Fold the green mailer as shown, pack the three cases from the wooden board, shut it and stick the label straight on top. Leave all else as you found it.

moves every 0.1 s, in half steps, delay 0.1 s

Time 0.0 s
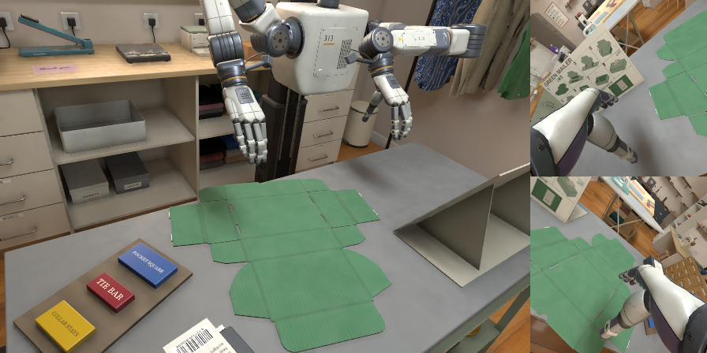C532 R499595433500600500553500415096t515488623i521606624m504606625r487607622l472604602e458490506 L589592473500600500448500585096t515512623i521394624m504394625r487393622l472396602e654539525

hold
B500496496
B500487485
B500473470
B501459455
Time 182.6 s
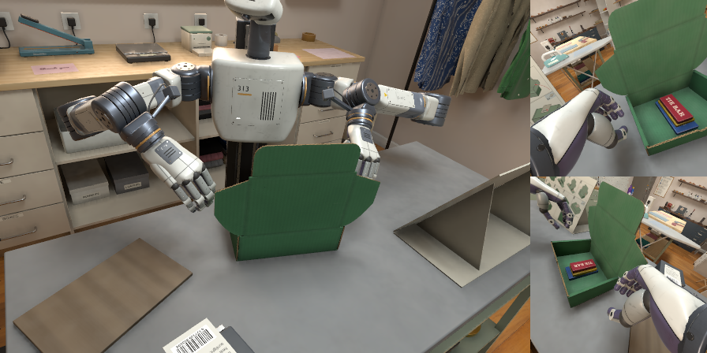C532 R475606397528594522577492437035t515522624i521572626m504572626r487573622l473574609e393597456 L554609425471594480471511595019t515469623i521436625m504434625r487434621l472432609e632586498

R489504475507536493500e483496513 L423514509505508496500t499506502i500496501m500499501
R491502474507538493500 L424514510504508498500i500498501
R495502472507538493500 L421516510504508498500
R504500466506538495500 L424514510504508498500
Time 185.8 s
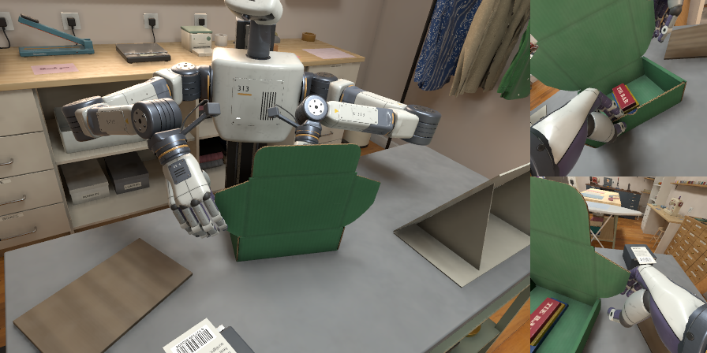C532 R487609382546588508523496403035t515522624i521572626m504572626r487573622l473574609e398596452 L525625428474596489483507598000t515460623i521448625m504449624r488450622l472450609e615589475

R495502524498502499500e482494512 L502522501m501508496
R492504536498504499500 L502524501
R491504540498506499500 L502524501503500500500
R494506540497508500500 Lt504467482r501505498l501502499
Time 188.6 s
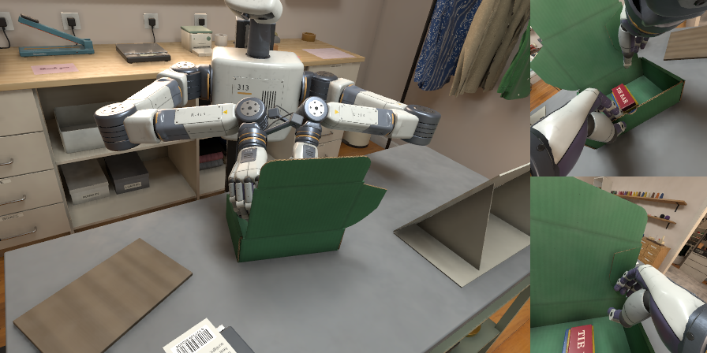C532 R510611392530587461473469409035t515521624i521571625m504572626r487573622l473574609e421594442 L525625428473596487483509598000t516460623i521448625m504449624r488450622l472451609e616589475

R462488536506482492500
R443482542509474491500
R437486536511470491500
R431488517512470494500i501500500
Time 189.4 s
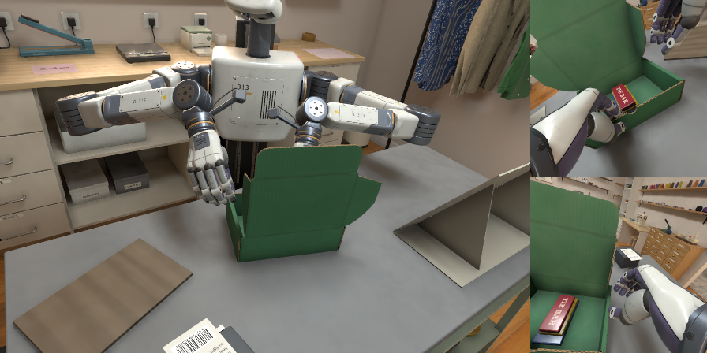C532 R488606401543589484502481402026t515527624i521568625m504567626r487568622l473571609e391594458 L525626428474596488483508598000t516460623i521446625m504448624r487449622l473450609e616590475

R476502510504492505500t501511498i500493499m500497499 L500510500t499505500i500495500m500495500r500496500l499497500
R483504520504492505500t500503500i500499500m500499500 L499498502t499513500i500485500m500490500r500487500l500482500
R485502521502494504500t501508498i500497499m500497499 L499490502t499509501i500492500m500492501l500489500
R488504521502494504500t500495501i500502501m500500501 L499468502t499513501i500487500m500486501r500486500l500483500
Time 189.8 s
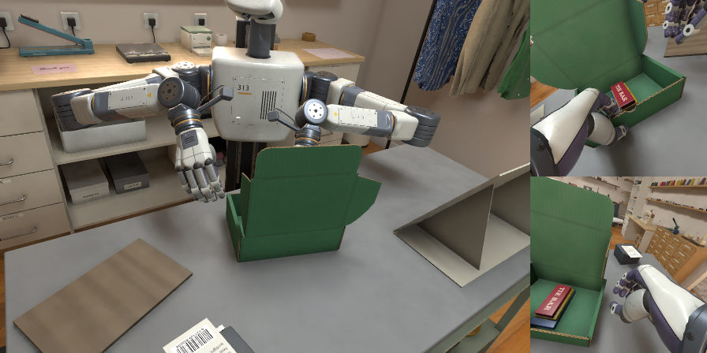C532 R484607403541590488508484402016t515533624i521564625m504565625r487566622l473568609e388594461 L525627429474596489483507598014t515469623i521437625m504441624r487441622l471441609e615590475

R493506520502494504500 L503446500t500507501r500490500l501490500
R499508522504492505500e494492505 L516436502500498503500r500492500l501491500
R506506522504492505500m500501500e497490500 L535442503501498506500t500502500m500497500e528472533
R517506524502492504500 L564458507500496510500l500498500e556488562
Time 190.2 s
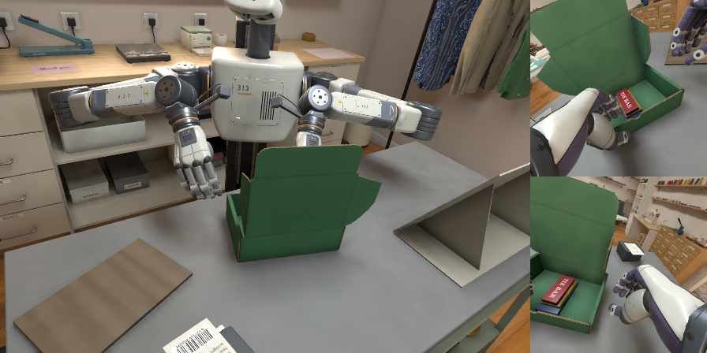C532 R483608408539592492513486402021t515529624i521565626m504565626r487566622l473568609e385593463 L528615429472595489482507598034t515478625i521428625m504429625r487428622l473427609e618585477

R527508524502492504500 L587470508499494512500e572502586
R536512526503492507500 L603482510500492514500e575512605
R541514525503494507500 L605484508500492514500
R546512525503494507500 L603482497500494514500
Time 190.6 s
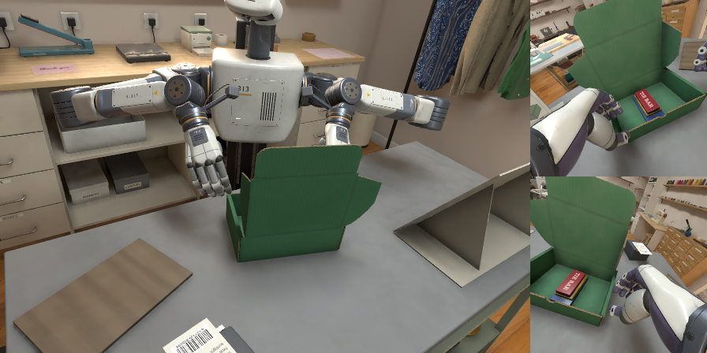C532 R489610413536593495519488402022t515529624i521565626m504566625r487566622l473568609e389592459 L546610430464592487477505597035t515478624i521428625m504428625r487428622l472426609e631586496

R547512527502492504500 L595484484501494513500
R549512525502492504500 L584488465500496510500
R547514524501492506500 L573492446500498507500
R547514524503492507500 L561492428498502506500
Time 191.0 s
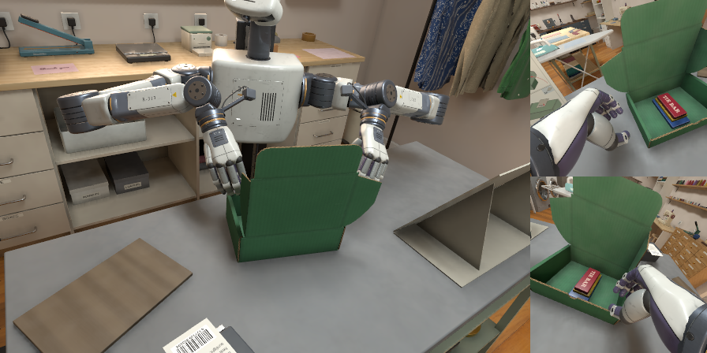C532 R497612418533594498523490403022t515528624i521565626m504566625r487566622l473568609e394593455 L561608426459590486474504597035t515478624i521428625m504428625r487428622l472426609e637588508

R549514525503492507500 L554494414499502504500e494502481
R549512525504492505500 L549494407499502504500e487496466
R544510524502492504500 L545496409498502503500
R530508517 L529498439
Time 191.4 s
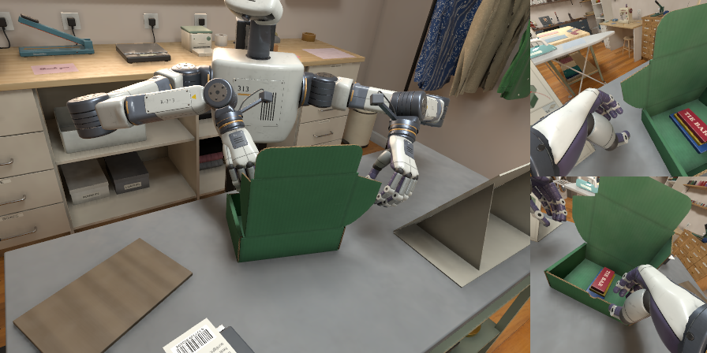C532 R508615424529596502530493405022t515528624i521565626m504566625r487566622l473568609e405592448 L573606407455588486476503597035t515478624i521428625m504428625r487428622l472426609e635588504

L510500475
hold
R499500502500500500500
hold
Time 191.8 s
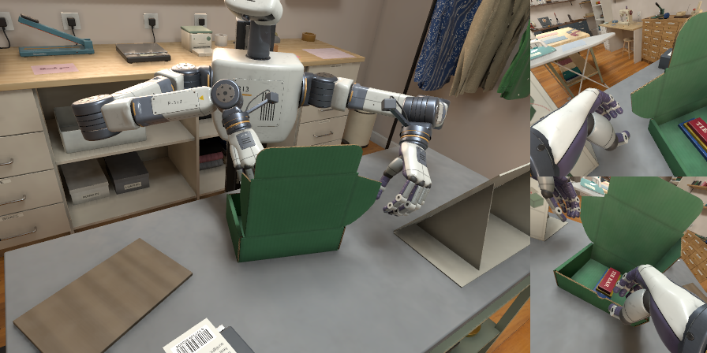C532 R509615424529596502530493405022t515528624i521565626m504566625r487566622l473568609e406592447 L575606404455588486476504597035t515478624i521428625m504428625r487428622l472426609e634589502

R501502498 L498504499
R502502494500498500500 L497508498
R502512494 L492512497
R501526496 L488512496500498500500
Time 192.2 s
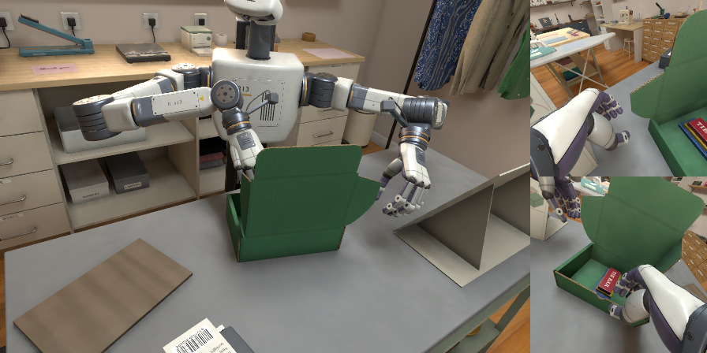C532 R509616424528596502531493405022t515528624i521565626m504566625r487566622l473568609e407592447 L574607404455588485476504597035t515478624i521428625m504428625r487428622l472426609e634589502

R501538498 L482510494
R501546498e495518504 L475506494
R500540500t500505500i500494500m500495500r500495500l500495500 L467504491
R500522500 L461502489
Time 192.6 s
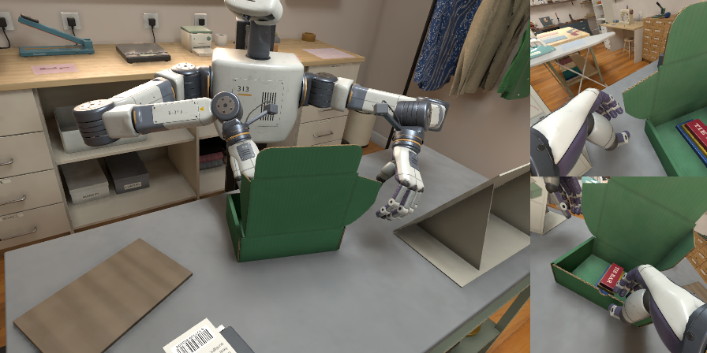C532 R510624423528596502531493405020t515529624i521565626m504565626r487565622l473567609e406596448 L570608402455588485475504597035t515478624i521428625m504428625r487428622l472426609e633589499

R500506500i500493500m500494500r500495500l500495500 L467500491
Rt500504500i500493500m500494500r500495500l500495500
Rt500504500i500493500m500494500r500495500l500495500
Ri500493499m500494499r500495500l500495500
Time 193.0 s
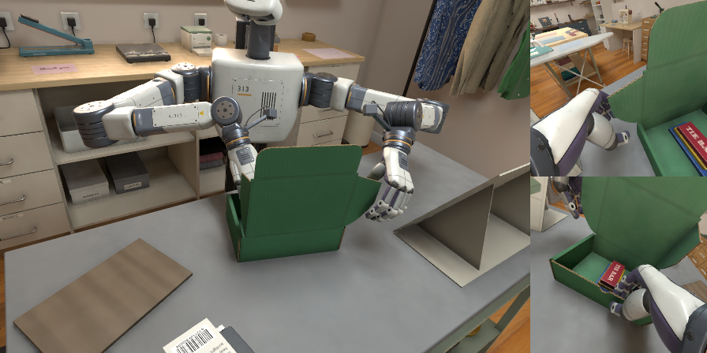C532 R510625423529596502531493405007t515534625i521556626m504557626r487558622l473560609e406596448 L565608401455588485475504597035t515478624i521428625m504428625r487428622l472426609e631589496

Rt500499500i500495499m500494500r500494500l500494500 L500500500
Rt500503499i500497499m500499500r500491500l500492500
Rt501516495i499492497m500498499
Rt503529487i499485493m500495496
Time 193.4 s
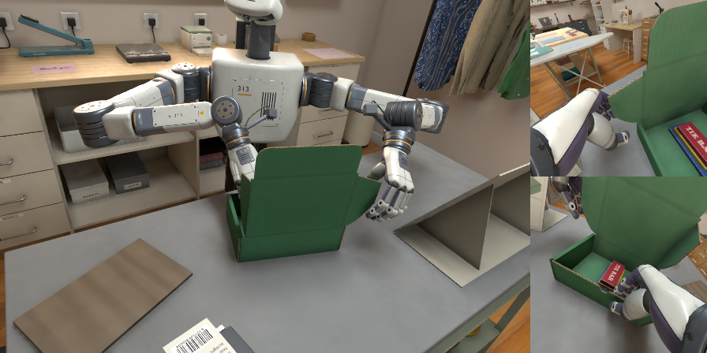C532 R510625423529596502531493405001t515536624i521551625m504553625r487550622l473552610e406596448 L565608401455588485475504597035t515478624i521428625m504428625r487428622l472426609e631589496

Rt505535482i498481490m501492495
R500502500i497480489r501494497
R500506500i493479489r502492496l500499500
R500512500t502532483i496478489 L500500503
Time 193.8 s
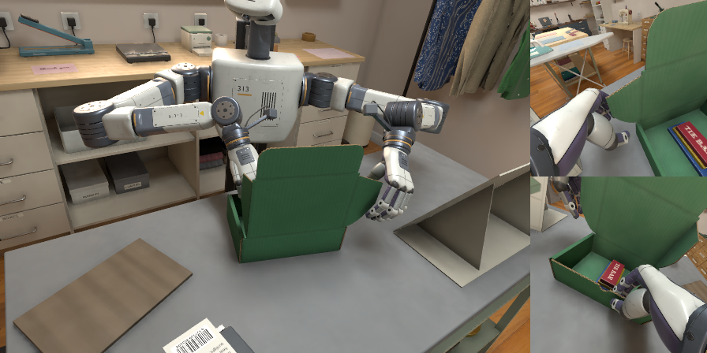C532 R510625423529596502531493405000t516539623i522551625m505551623r487550622l473550610e406597448 L565608401455588485475504597035t515478624i521428625m504428625r487428622l472426609e631589496

R498518499t503532483 L494502515500498500500
R498524499 L491502530500496500500
R500524500 L488504538498494499500
R500524500t503533482i498480490m500493497r501494497 L488504538498494499500
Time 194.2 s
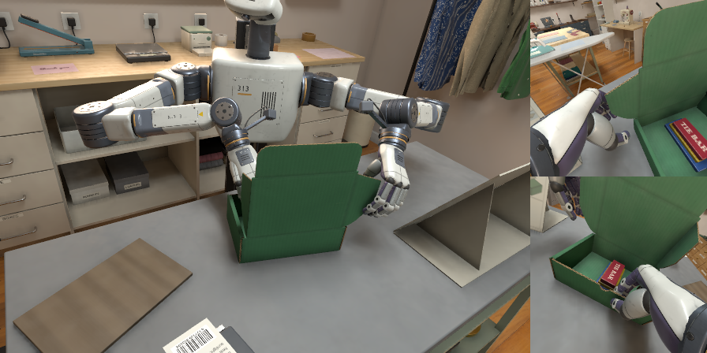C532 R510625423529596501531491405000t517540623i521551625m505551623r488549622l473550610e405597448 L564608406456588483473505596035t515478624i521426626m504428625r487428622l472426609e633589498

R500524500503500502500l500498499 L483504537496490499500i500502500
L480502535494488498500i501504500
L472500532493486495500
L467500528493484495500i500507499
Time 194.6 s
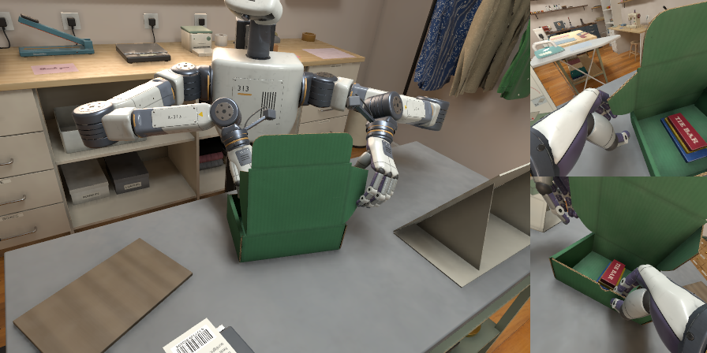C532 R510626424529596501532491406000t517540623i522551625m505551623r487549622l472549609e405597448 L561609413458588477466508594037t515478624i521423626m504428625r487428622l472426609e634589501

L462496519492484494500i500508499
L459494510492486494500i500508498e478484462
L457492499490486493500i500509498
L455492490490484493500
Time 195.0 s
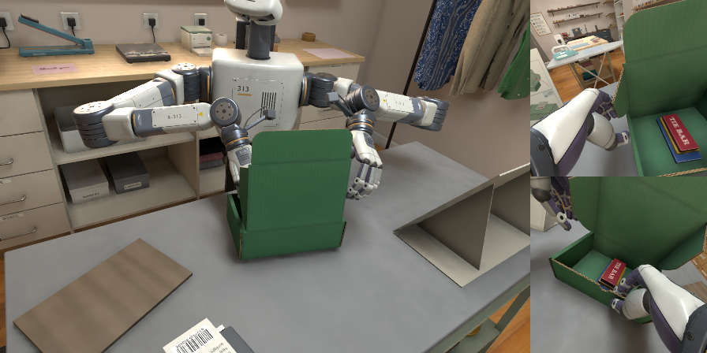C532 R510626424529596501532491406000t517539623i522551625m505551623r487549622l472549609e405598449 L554608416464588468457515589035t515478624i521427625m504428625r487428622l472426609e632588496

L456496483490484493500
L457500477493482493500
L463504473495482494500
L465506470495482494500i501501500
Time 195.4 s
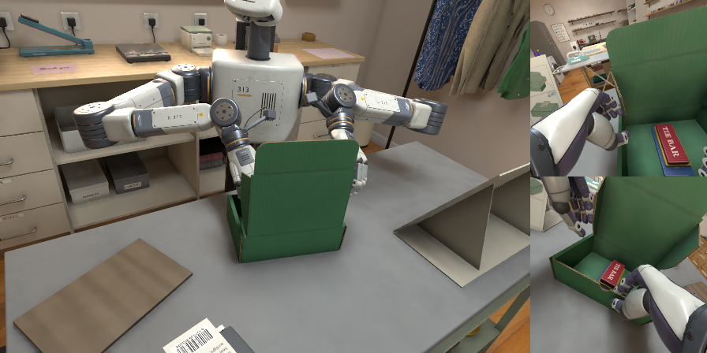C532 R510626423529596501532491406000t517540623i522551625m505551623r487549622l472549609e405598448 L546607413474587458446523581032t515478624i521433624m504428625r487428622l472426609e622586482

L470508466497482493500i501499501
L475510463497482493500i501498501
L480512459499484492500i500497501
L484514457499486492500i500496501
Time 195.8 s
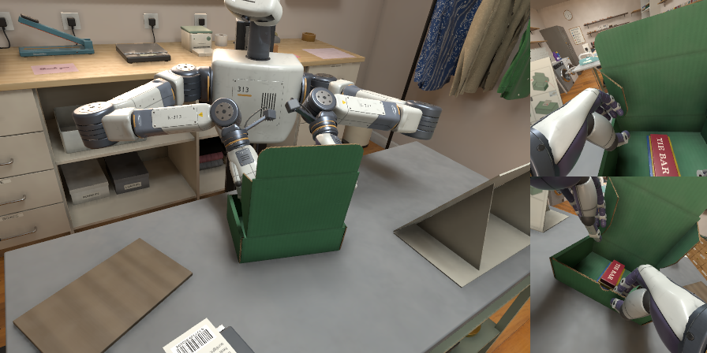C532 R510626423529596501532491406000t517540623i522551625m505551623r487549622l472549609e405598448 L542608407482587454438527574032t515478624i521433625m504428625r487428622l472426609e615585474

L488514455500486493500
L490514459500486493500i500495501
L494510471
Li501496500
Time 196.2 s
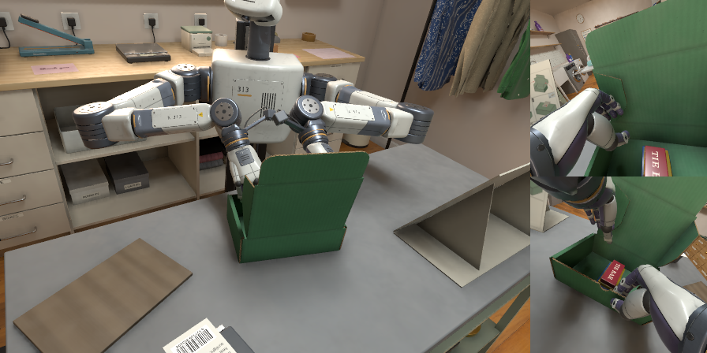C532 R510626423529596501532491406000t517540623i522551625m505551623r487549622l472549609e405598448 L540610399492587452433531568034t515478624i521430625m504428625r487428622l472426609e605585467

Li501496500
L501504496
Li501495501
L505500511502506501500e515496510
L512492538503514507500e546494533
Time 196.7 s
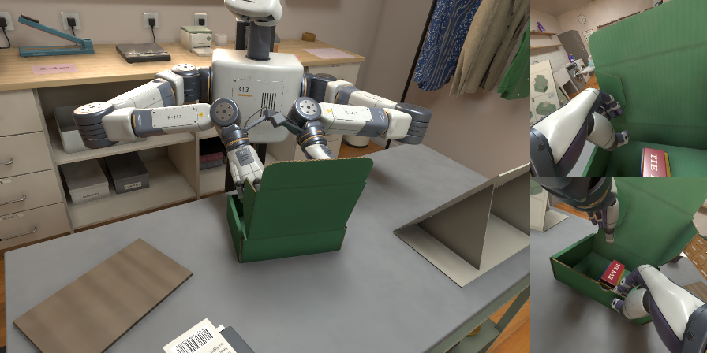C532 R510626423529596501532491406000t517540623i522551625m505551623r487549622l472549609e405598448 L540610399492587452433531568034t515478624i521429625m504428625r487428622l472426609e605585467

L525486557502524511500e570496557
L537486561505528513500
L550488553506530512500i500499500
L561490541510530510500
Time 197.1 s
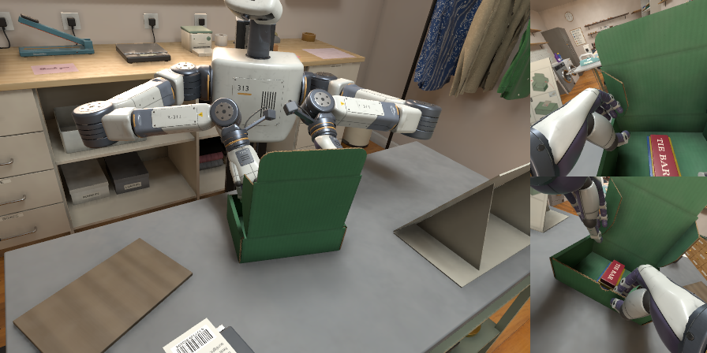C532 R510626423529596501532491406000t517540623i522551625m505551623r487549622l472549609e405598448 L543608409481587455441526576036t515478624i522426626m504428625r487428622l472426609e616585476

R500522500t501518493i498490496m500497499r500497499l500499500 L563488528509528504500i499502500
R500520500t500501500i500499500m500499500r500499500l500501500 L561478514505524496500
R500518500t500498500i500502500m500502500r500502500l500502500 L548464502495522489500i499503499
R500516500t500496500i501504500m500504500r500504500l500504500 L529450494484522484500
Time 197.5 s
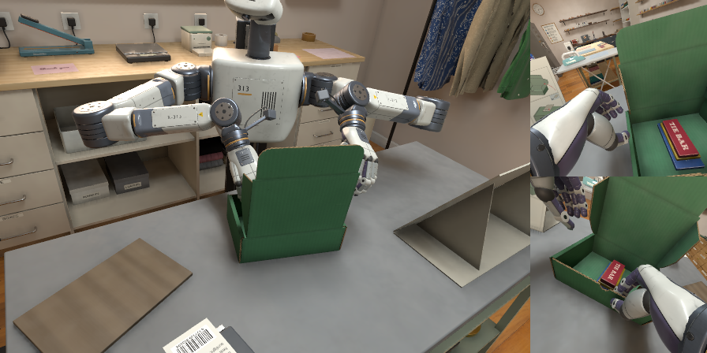C532 R510626423529596502532492406000t517538624i521553626m505552624r487550622l473550609e405598448 L556604416471589464457521588035t515478624i521427626m504428625r487428622l472426609e631586496

R500504500t499490500i500514500m500512501r500514499l499514500 L519438491477522481500i500501500
R499496502t498487500i500517500m500513501r500518500l499518500 L513432492474524481500e513486529
R499480502t498488501i500513500m499512501l500514500 L510428490476522483500e511480525
R499458502t499492500i499508499m499510500r501510500l500510500 L505428486480518483500
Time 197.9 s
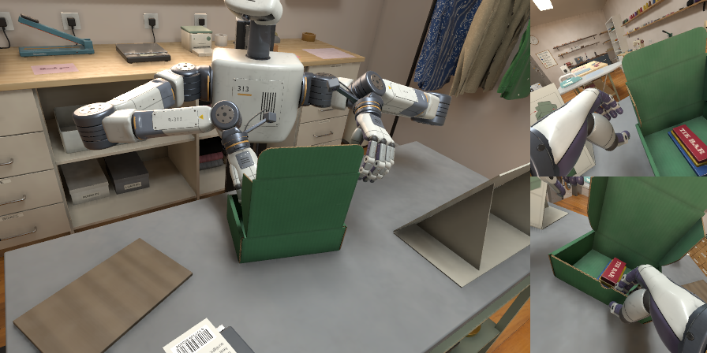C532 R510627424528596502532493405022t516528624i522566626m505563625r487565622l472565609e405597448 L560592414475586456475539589035t515478624i521428626m504428625r487428622l472426609e634583501

R494442498t499493501i499507500m499510501r500509500l500511500 L494422481486514485500
R487444498t500491500i499510500m499512500r500511500l501512500 L481418474492510487500
R472458495501502498500i500508500l501510500 L468414470499504487500
R457474489502504497500t500495500 L458416465503500490500
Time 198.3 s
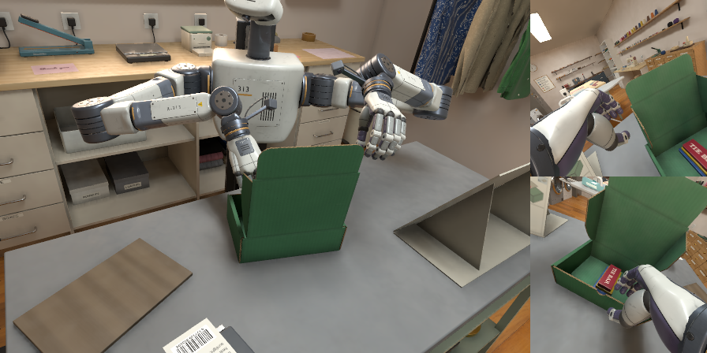C532 R508617423528596502531493405043t515518624i521577626m504576625r487577622l473578609e404593449 L558576410480584450488548587034t515478624i521428626m504428625r487428622l472426609e630577495

R443486484503506495500l500502500 L444428462504498488500t500497500i500503500r500503500l500502500
R434494482505508496500e444498536 L430448457503496490500t501490499i500506499m500502500e429444427
R437498482505508496500e446498538 L416466452503494490500t500496499i500503499m500501500r500502500e421446429
R441498480505508496500 L408482449501494491500t501490498i500506499m500504500e414452431
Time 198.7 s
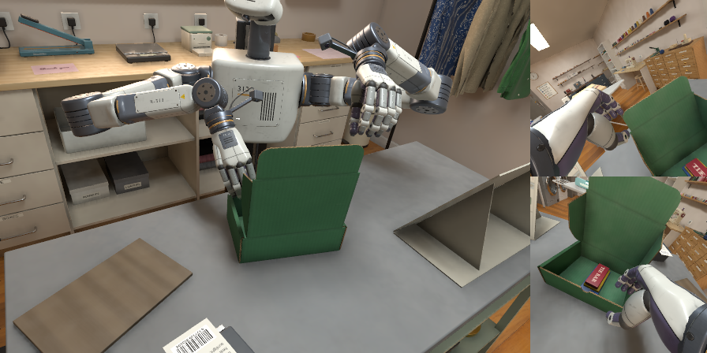C532 R498614421531595503528494404050t515514624i521579625m504579625r487580622l473581609e397592453 L549564403486587452490547588030t515475624i521431626m504429625r488430622l472427609e620569484

R449500478503506495500t500492500i500507500m500507500r500508500l500505500 L425492461500496493500t499504500i500498500m500501500
R459500475502506497500 L458496480
R470502476504504498500i500506500l500504500 L491500496t499506501
R480500473504504498500 L504500501t500503501
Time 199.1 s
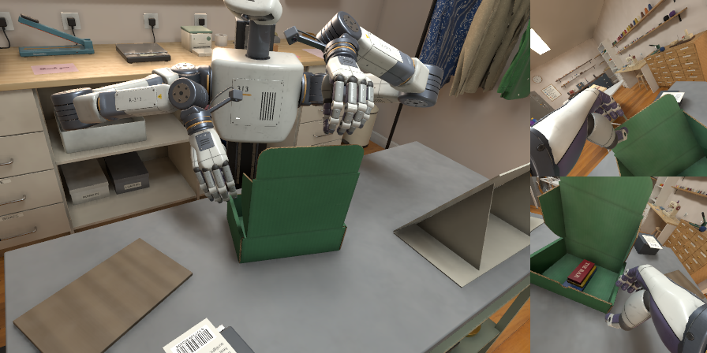C532 R487614416534594504523496403062t515508624i521585625m504585625r487587622l473586609e388593460 L534561396492588453490546588027t515474624i521432625m504431625r488430622l472428609e607562474

R487500471504504498500l500502500
R492502470504504498500
R498502469504502498500l500502500
R503502468504502498500
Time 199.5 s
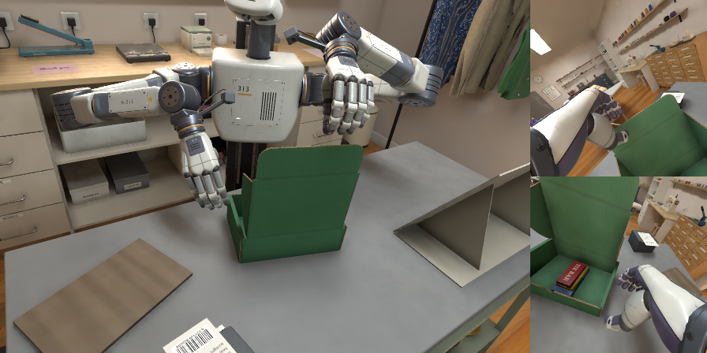C532 R485614410535593506520499402065t515506624i521586625m504586625r487588622l473589609e388594460 L535561396492588453490547588030t515476624i521431625m504431625r488430622l472428609e607562474

R506502467504502498500
R505502469503502500500
R501502474503502500500
hold
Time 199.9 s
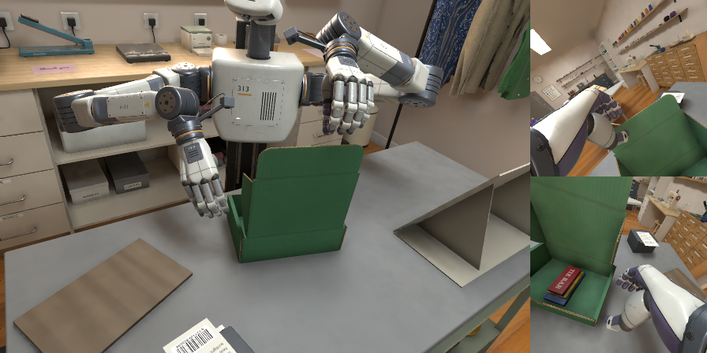C532 R486614405536593508519501402065t515506624i521586625m504586625r487588622l473589609e390594458 L535561396491588453489547588030t515476624i521431625m504431625r488430622l472428609e607562474

hold
hold
hold
hold
R512506497 L505512493
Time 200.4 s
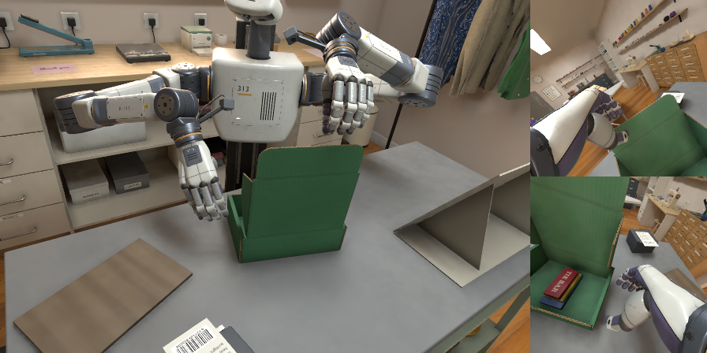C532 R486614403537593509519502402065t515506624i521586625m504586625r487588622l473589609e391594458 L535561396491588453490547588030t515476624i521431625m504431625r488430622l472428609e607562474

R525510493 L507524487498498499500
R533516492500498500500 L509532484
R529516491 L509530484
R522518494 L509530484
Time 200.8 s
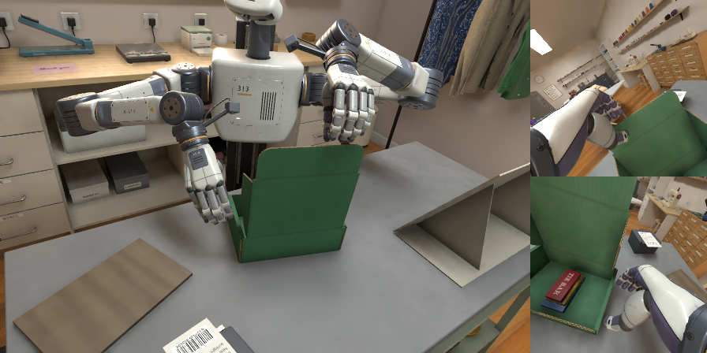C532 R490616402536593509520502402065t515506624i521586625m504586625r487588622l473589609e395595455 L537566393492587452489547587030t515476624i521431625m504431625r488430622l472428609e608565473

R515520496 L506528485500498500500t500495500i500504500m500505500r500505500l500505500
R511526498 L504518491
R507534500t501502500 L501510496498500499500t500495500r500505500l500505500
R506536502 L503508500488500499500t500495500i500504500m500505500r500505500l500505500
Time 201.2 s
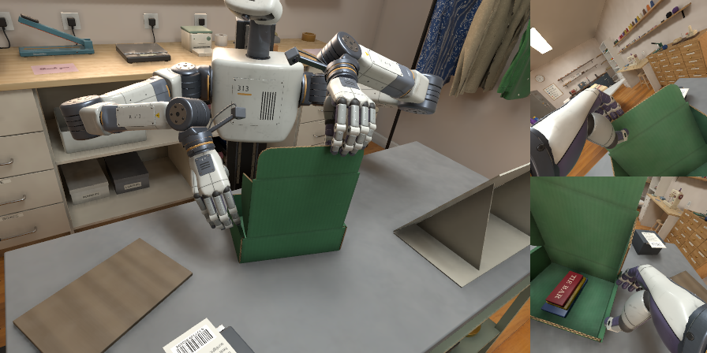C532 R492618401537592509520501402067t514504624i521586625m504586625r487588622l473589609e396596454 L537570391493587452488547587022t515472624i521434625m504435625r488434622l472432609e608567473

R506536502t501504501 L503510500478500496500t500496500m500505500r500505500l500505500
L504516498469500495500t500496500i500504500m500505500r500505500l500505500
Rt501505501 L502522497465500494500t500496500i500504500m500505500r500506500l500505500e520526510
L502530497464500496500t500496500i500504500m500505500r500505500l500505500
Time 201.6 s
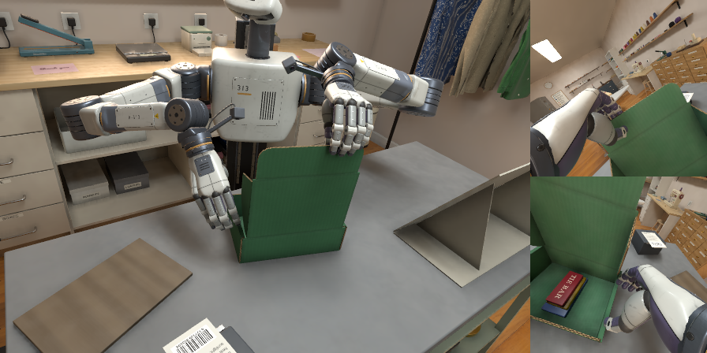C532 R492618401537592509520502402067t515504624i521587625m504586625r487588622l473589609e396596454 L537571392495579438490561579013t515467624i521438625m504440625r488440622l473438609e612572474

L503534500464500496500t500495500i500504500m500505500r500506500l500506500
Rt501506501i499500500 L502534501464500496500t500501500i501500500m500505500r500506500l500506500
L500536503464500496500i500501499m500505500l500501500
R507536500499500502500t501506501 L500540500465500494500t500493498i500508498m500501499r500502500l501503499
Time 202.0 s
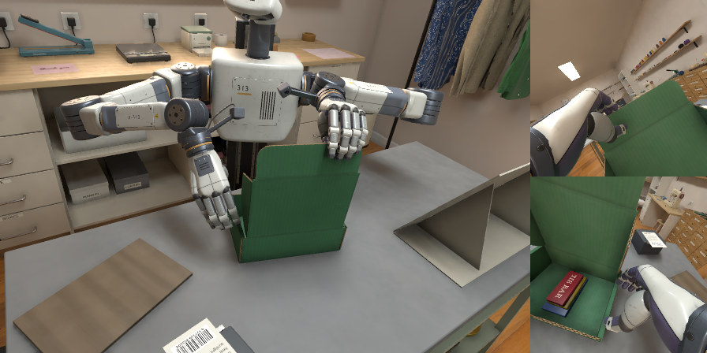C532 R492618401537592510520502402066t515505624i521588625m504586625r487588622l473589609e396596454 L537574393497560420492580560008t516465625i522436626m504446625r487447622l471442610e615579475

L501542496465500494500t501477491i499515495m501503497l502504499e504548498
L503544490464500496500t503465483i499522492m501506495r500502499l503504499e504550498
R508536499 L505544486464500496500t503466482i498522491m501508495l503504499e498550496
Rt500506501i499498501 L505542486464500496500t503471485i499515494m501511494r501503498l502503499
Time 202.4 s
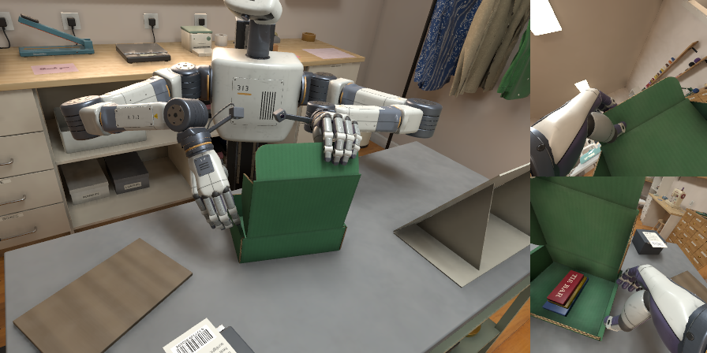C532 R492618401537592510521502402066t515506624i521588625m504586625r487588622l473589609e396596454 L537579393498538408496592538000t516457622i522443624m504446624r487448622l473443609e616588475

L503546485464498496500t502474486i499516494m500512494r501504498l500503499
L506552482464498496500m500514493r501507497
Rt500504500i500499500 L504558483467500498500t501481491i499513496m500511495r501506497l500502499
Rt500507500i500497500m500499500 L504548483481500499500t501494498i499504499m502505498r501503499l501501500
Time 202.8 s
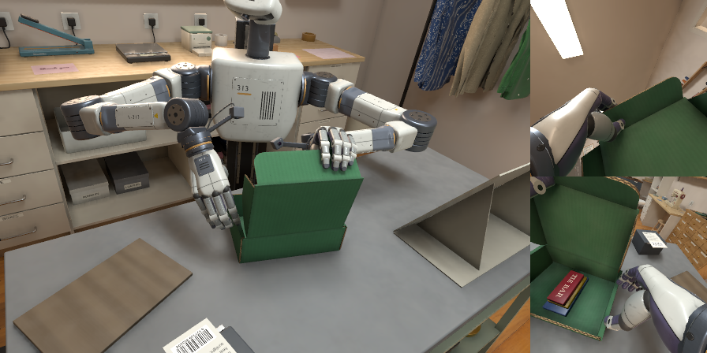C532 R492618402537592510521502402066t515506625i521588626m504586625r487588622l473589609e396597454 L537582393499515401499599515000t516455621i522442625m503445625r487445623l473443609e615596475

Rt500513500i500494500m500497500 L505534486494500501500t501501500i499498500m501500500r501500499l500498500
Rt501518499i500492500m500496500 L504522488t501502499i499495500m501498499r500499499l500496500
Rt501516500i500493500 Lt500504500i500494500m501497499r500497499l500496500
Rt500513500i500494500m500499500 Lt499513501i500490500m501492499r500490498l500491500
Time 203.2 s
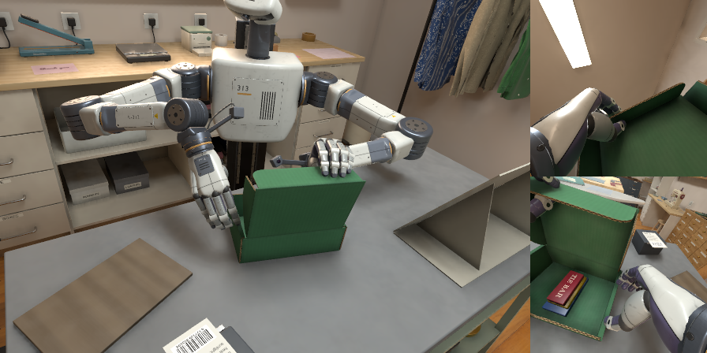C532 R492618402537592510521502402064t515506624i521587626m504583625r487588622l473589609e396597454 L537587393499505400500600505003t517457622i521439625m505440626r487440623l473441609e614601475

Rt500510500i500495500m500502500 Lt499513502i500489500m500492499l500492500
Rt500507500i500497500 Lt499511502i500490500m499494499r501492498l500493500
Rt500506500i500498500 Li500494500m499498499l499493499
Rt500505500i500499500m500502500 Lt500503501i501500500m499500499r501499499
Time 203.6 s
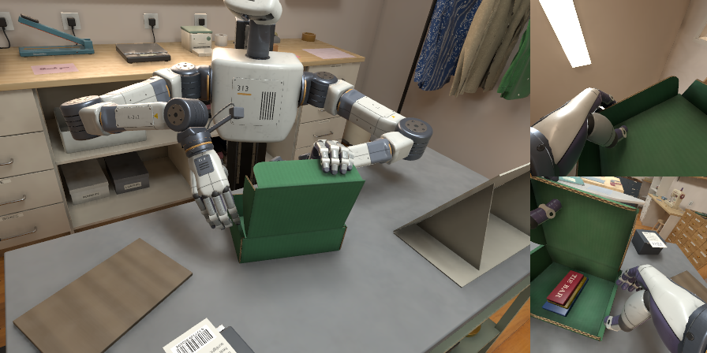C532 R492618401538592509521502402064t515506624i521586625m504584625r487588622l473589609e396597454 L537587392499506400500600506027t515471624i521427625m505430625r487430621l473430609e614601474

Rt500505500 L502504494t500509500i500497500m499493499r500495500l500489499
Rt500504500 L496490512515498503500i500500501l500490499e504480501
L492476531528498505500t500507500i500499500r500497501l501493499e508464503
Rt500504501i500501500 L487464545535500506500i500501500m500500501l500497500e511454505
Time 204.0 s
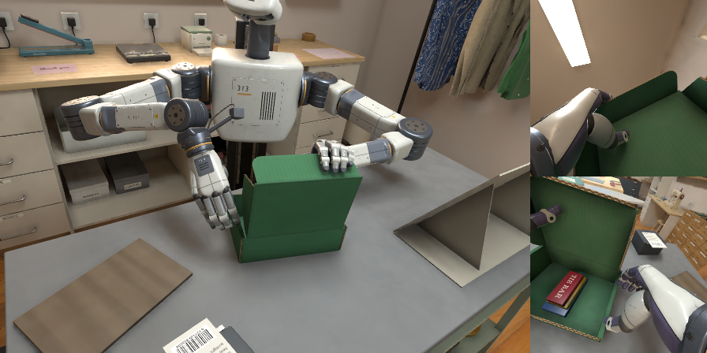C532 R492618401538592509521501402066t515505624i521585625m504586625r487588622l473589609e396597454 L537587393499509400499600509038t515478624i521425625m504425624r488426621l473420608e614600475

L487464545535500506500t500507500i500495500m500496501r500494500l500497501e506454502
Re499508502 L490464535535500506500t500516500i500485500m500488501r500486500l500492501
L490464525537500507500r500486500
Rt500503500 L491464516539502508500t500510500l501498500
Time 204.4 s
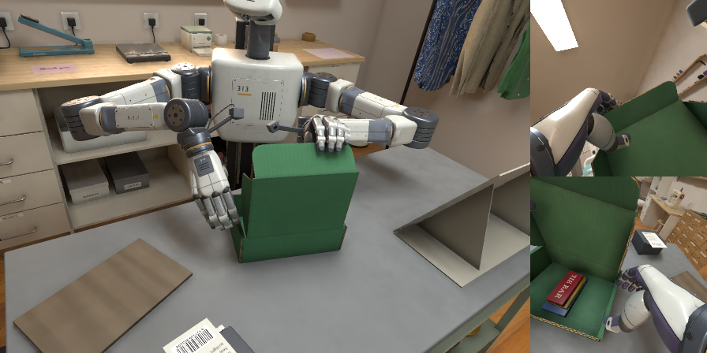C532 R492618401538592510521502402066t515504624i521585625m504586625r487588622l473589609e396596454 L534579404498535406495594535058t515489624i521416626m503416625r488416622l473411609e615588475

L492466511539502508500l500499500
L493466503536502508500
L494468498537502510500
L496474492539502508500
